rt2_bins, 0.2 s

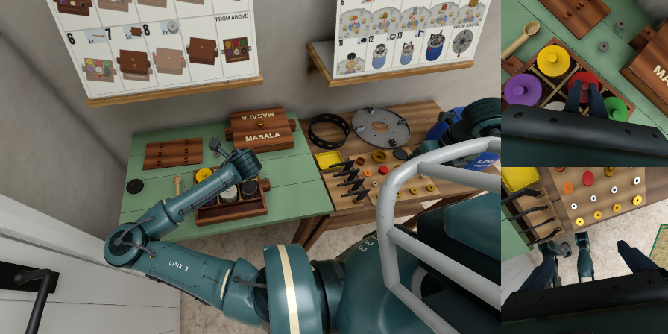R 320 -201 154, 0 0 -100, 0 -100 0, 110. L 425 340 70, 46 34 -82, 59 -80 0, 14. Base. Camera 33 263 686, 54 -1 -84, -6 -100 -3

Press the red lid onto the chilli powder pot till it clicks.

0 128 128 128 128 128 128 0 128 128 128 128 129 128 192 128 128 128
